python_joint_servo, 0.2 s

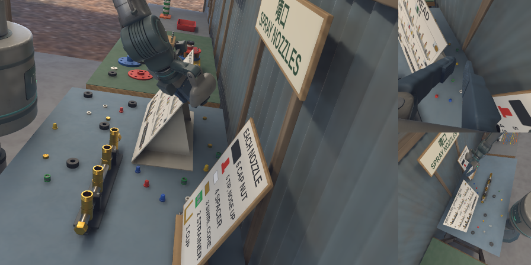R joints 45 48 96 69 48 44, 599 -320 1091, 62 37 -70, 57 -82 8, 20. Torso joints 373. Base. Camera 348 -1113 1460, 29 83 -48, 96 -24 16
arm.servo_j([0.780, 0.831, 1.673, 1.203, 0.841, 0.771])
arm.gripper.move(0.020)
torso.move(0.373)
base.move(0.000, 0.000, 0.000)

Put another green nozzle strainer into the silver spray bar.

arm.servo_j([0.766, 0.918, 1.694, 1.428, 0.727, 0.648])
